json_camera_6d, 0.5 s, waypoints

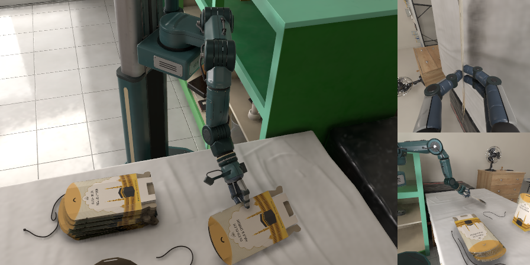R 135 209 1336, 37 92 -14, -28 26 92, 0, tips 0 -8 122, 10 5 122, -10 5 122. Camera 1156, 3 -73 -68
{"arm": {"position": [0.135, 0.209, 1.336], "rotation": [-0.886, 0.298, -0.355, -0.283, 0.257, 0.924], "gripper": 0.000, "thumb": [0.000, -0.008, 0.122], "index": [0.010, 0.005, 0.122], "middle": [-0.010, 0.005, 0.122]}}

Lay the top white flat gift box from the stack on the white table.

{"arm": {"position": [0.127, 0.231, 1.372], "rotation": [-0.885, 0.298, -0.357, -0.315, 0.181, 0.932], "gripper": 0.000, "thumb": [0.000, 0.000, 0.118], "index": [0.010, 0.000, 0.120], "middle": [-0.010, -0.002, 0.119]}}
